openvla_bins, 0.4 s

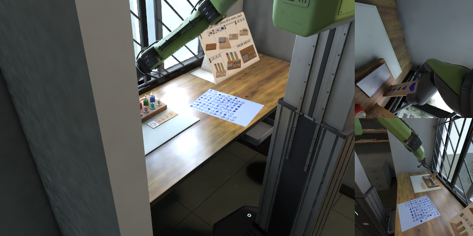R -240 -103 1300, -44 28 85, -66 54 -52, 25, tips 15 19 124, 15 73 125, 6 45 64, -10 42 56. Base. Camera 1552, -2 -82 -57

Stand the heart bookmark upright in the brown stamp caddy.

108 115 140 135 122 135 28 128 128 128 128 128 128 128 128 128 128 128 128 128 128 128
